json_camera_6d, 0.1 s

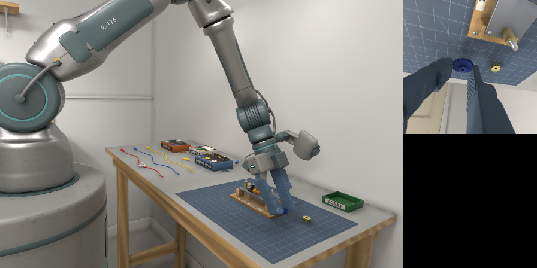R 218 184 698, 32 93 -15, 84 -21 51, 29. Base. Camera 344, 4 -98 -17
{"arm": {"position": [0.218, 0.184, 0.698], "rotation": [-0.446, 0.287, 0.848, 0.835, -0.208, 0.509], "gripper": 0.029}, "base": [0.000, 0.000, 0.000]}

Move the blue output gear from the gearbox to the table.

{"arm": {"position": [0.218, 0.206, 0.694], "rotation": [-0.444, 0.290, 0.848, 0.834, -0.210, 0.509], "gripper": 0.000}, "base": [0.000, 0.000, 0.000]}
